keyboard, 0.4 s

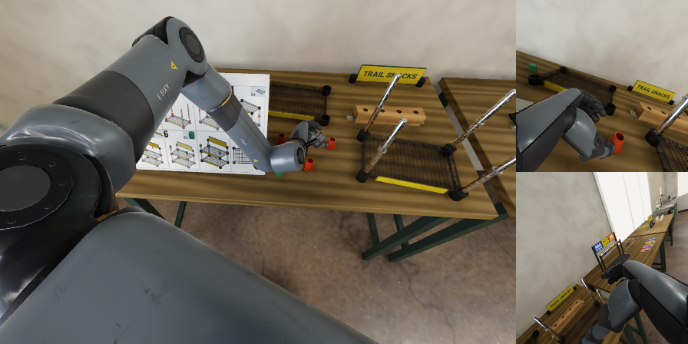R 500 234 135, -26 53 81, 95 0 30, 96, tips 17 -13 122, 29 106 123, 6 107 125, -18 107 121. L 205 586 502, 78 57 26, 31 2 -95, 46, tips 17 -16 123, 26 -78 125, 6 -78 124, -13 -40 66. Base. Camera 645, 0 85 53, 100 0 0

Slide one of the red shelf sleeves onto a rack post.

L> d13 f13 s4
